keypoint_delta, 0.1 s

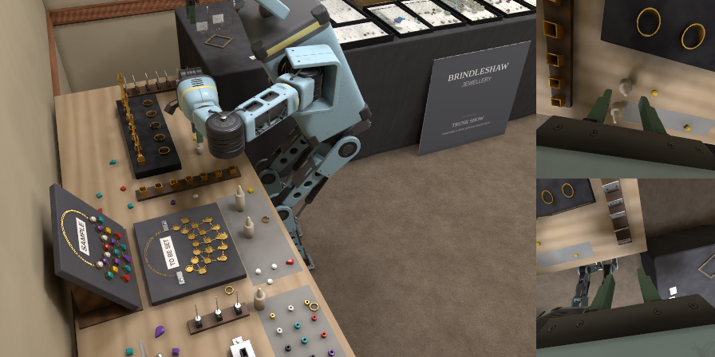R -276 754 1686, -1 100 -1, -36 1 93, 40. L -219 952 1229, 0 100 1, -38 -1 93, 48. Base. Camera 1033, 1 68 73, 100 -2 0

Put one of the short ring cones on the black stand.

R500500500 L500504500500500500500500500 B500500500
